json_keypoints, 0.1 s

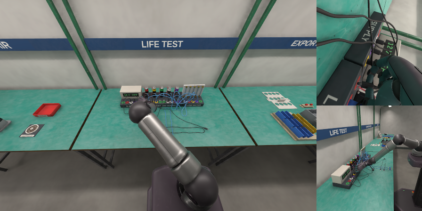R 749 266 68, 89 -15 -43, 16 99 -1, 1, tips 16 35 106, 22 56 108, 7 45 62, -10 43 56, -22 42 51. Base. Camera 21 153 784, 67 -2 -74, -3 -100 0
{"arm": {"points": [642.2, 284.4, 118.9, 747.4, 256.0, 67.7, 750.8, 276.5, 67.4], "thumb": [15.7, 34.7, 105.8], "index": [22.2, 55.8, 108.4], "middle": [6.7, 45.2, 62.4], "ring": [-10.1, 43.5, 55.6], "little": [-21.8, 42.1, 50.6]}, "base": [0.0, 0.0, 0.000]}

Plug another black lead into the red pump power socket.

{"arm": {"points": [641.4, 282.9, 114.4, 746.5, 254.5, 63.0, 749.8, 274.3, 62.7], "thumb": [19.4, 48.4, 98.1], "index": [21.4, 41.8, 99.2], "middle": [6.7, 44.8, 62.3], "ring": [-10.3, 43.8, 55.4], "little": [-21.3, 41.7, 51.0]}, "base": [0.0, -0.2, 0.000]}
